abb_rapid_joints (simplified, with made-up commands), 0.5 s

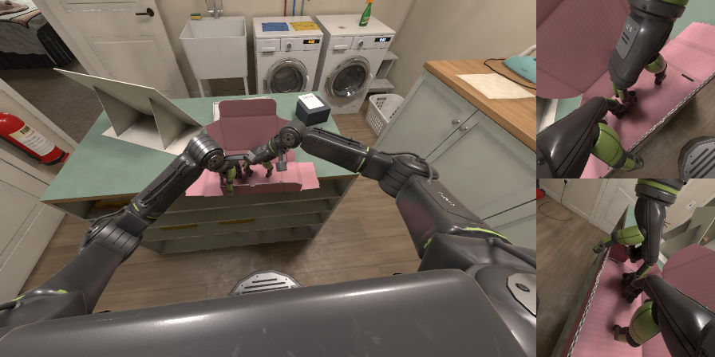R joints 60 28 -72 88 76 -56 -22, 489 -17 867, 1 0 -100, 28 96 0, 50, tips 15 14 124, 23 81 125, 6 77 125, -10 41 62, -22 40 56. L joints 41 23 -48 107 35 -96 44, 445 71 879, -27 0 -96, -95 20 26, 79, tips 15 1 125, 24 -95 125, 6 -92 125, -10 -40 66, -22 -39 60. Torso joints 444. Base. Head -6 55. Camera 89 -8 1402, 57 -6 -82, -11 -99 0
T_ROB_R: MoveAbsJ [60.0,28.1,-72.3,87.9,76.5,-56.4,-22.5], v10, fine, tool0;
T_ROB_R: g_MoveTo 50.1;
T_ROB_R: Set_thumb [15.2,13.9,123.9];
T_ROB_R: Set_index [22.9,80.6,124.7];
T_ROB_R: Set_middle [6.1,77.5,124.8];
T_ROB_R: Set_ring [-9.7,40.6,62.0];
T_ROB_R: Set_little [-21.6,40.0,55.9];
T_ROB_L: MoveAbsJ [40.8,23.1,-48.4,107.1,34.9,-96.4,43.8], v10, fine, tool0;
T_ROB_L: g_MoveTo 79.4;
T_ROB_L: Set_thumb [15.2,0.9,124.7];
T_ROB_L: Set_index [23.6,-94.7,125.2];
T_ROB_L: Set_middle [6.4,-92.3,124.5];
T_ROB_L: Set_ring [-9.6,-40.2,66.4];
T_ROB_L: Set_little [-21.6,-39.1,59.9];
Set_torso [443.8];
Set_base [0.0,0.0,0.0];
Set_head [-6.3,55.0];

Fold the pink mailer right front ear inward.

T_ROB_R: MoveAbsJ [63.4,31.2,-70.0,93.6,79.0,-61.8,-19.4], v100, fine, tool0;
T_ROB_R: g_MoveTo 71.5;
T_ROB_R: Set_thumb [15.0,3.2,124.5];
T_ROB_R: Set_index [23.9,89.1,125.0];
T_ROB_R: Set_middle [6.0,90.3,125.2];
T_ROB_R: Set_ring [-9.7,40.3,65.9];
T_ROB_R: Set_little [-21.6,40.0,58.0];
T_ROB_L: MoveAbsJ [40.0,22.9,-49.0,105.2,35.1,-95.4,43.1], v20, fine, tool0;
T_ROB_L: g_MoveTo 88.5;
T_ROB_L: Set_thumb [14.2,0.1,124.6];
T_ROB_L: Set_index [24.4,-100.7,124.0];
T_ROB_L: Set_middle [7.1,-106.2,124.9];
T_ROB_L: Set_ring [-9.6,-40.2,66.8];
T_ROB_L: Set_little [-21.5,-39.1,60.0];
